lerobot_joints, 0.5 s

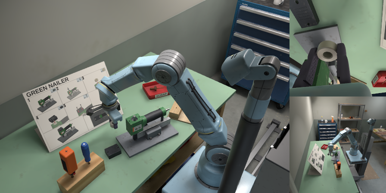R joints -29 29 -13 103 -7 58 102, 524 163 126, -1 0 -100, 96 -28 -1, 33. Torso joints 474. Base. Camera -189 726 1016, 52 -57 -64, -74 -67 0
{"j1.pos": -28.7, "j2.pos": 28.9, "j3.pos": -12.9, "j4.pos": 103.2, "j5.pos": -6.9, "j6.pos": 57.7, "j7.pos": 102.5, "grip.pos": 46, "t1.pos": 474.5, "forward.pos": 0.0, "left.pos": 0.0, "turn_left.pos": 0.0}

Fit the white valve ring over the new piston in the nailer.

{"j1.pos": -29.2, "j2.pos": 14.9, "j3.pos": -15.4, "j4.pos": 109.5, "j5.pos": -13.5, "j6.pos": 67.0, "j7.pos": 99.4, "grip.pos": 41, "t1.pos": 474.3, "forward.pos": 0.0, "left.pos": 0.0, "turn_left.pos": 0.0}
